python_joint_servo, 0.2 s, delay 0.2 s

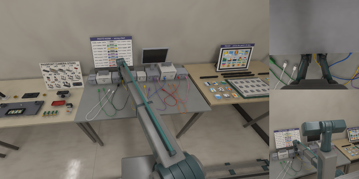R joints -14 88 185 207 -1 -86 14, 884 211 904, 4 0 -100, 0 -100 0, 14. Torso joints 669. Base. Camera 35 162 1659, 68 -7 -73, -10 -100 0
arm.servo_j([-0.251, 1.539, 0.185, 0.207, -0.013, -1.503, 0.252])
arm.gripper.move(0.014)
torso.move(0.669)
base.move(0.000, 0.000, 0.000)

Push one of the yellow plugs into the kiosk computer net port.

arm.gripper.move(0.024)
